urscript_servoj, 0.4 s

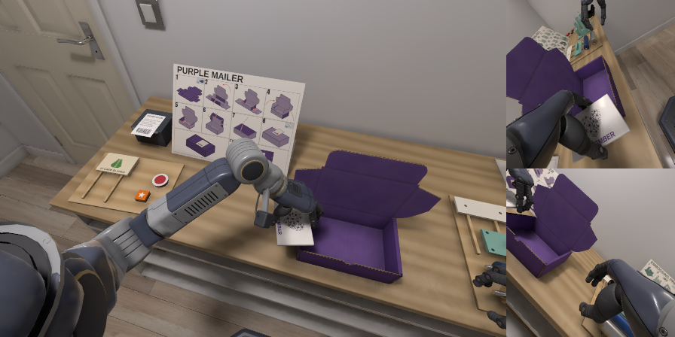R joints 96 5 -30 118 58 -101 -57, 338 -377 138, 30 8 -95, 92 25 31, 39, tips 15 20 124, 24 74 126, 6 74 125, -10 41 67, -21 39 60. L joints 33 39 -68 102 54 -80 -23, 416 7 106, 0 2 -100, -30 95 2, 83, tips 15 3 125, 23 -98 127, 6 -93 126, -10 -42 56, -22 -42 50. Torso joints 600. Base. Head 16 50. Camera 107 21 657, 62 18 -77, 28 -96 0
servoj([1.6688, 0.0950, -0.5178, 2.0635, 1.0200, -1.7576, -0.9987]) # right
rq_move(150) # right
set_thumb([0.015, 0.020, 0.124]) # right
set_index([0.024, 0.074, 0.126]) # right
set_middle([0.006, 0.074, 0.125]) # right
set_ring([-0.010, 0.041, 0.067]) # right
set_little([-0.021, 0.039, 0.060]) # right
servoj([0.5747, 0.6809, -1.1878, 1.7869, 0.9429, -1.4000, -0.4051]) # left
rq_move(33) # left
set_thumb([0.015, 0.003, 0.125]) # left
set_index([0.023, -0.098, 0.127]) # left
set_middle([0.006, -0.093, 0.126]) # left
set_ring([-0.010, -0.042, 0.056]) # left
set_little([-0.022, -0.042, 0.050]) # left
set_torso([0.600])
set_base([0.000, 0.000, 0.0000])
set_head([0.2793, 0.8711])

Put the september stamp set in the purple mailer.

servoj([1.6700, 0.0939, -0.5169, 2.0635, 1.0209, -1.7589, -1.0002]) # right
rq_move(151) # right
set_little([-0.021, 0.039, 0.059]) # right
servoj([0.2181, 0.8478, -1.1334, 1.4508, 1.1129, -1.2674, -0.5733]) # left
rq_move(74) # left
set_thumb([0.014, -0.004, 0.127]) # left
set_index([0.023, -0.097, 0.127]) # left
set_middle([0.006, -0.086, 0.125]) # left
set_ring([-0.011, -0.042, 0.056]) # left
set_little([-0.021, -0.042, 0.051]) # left
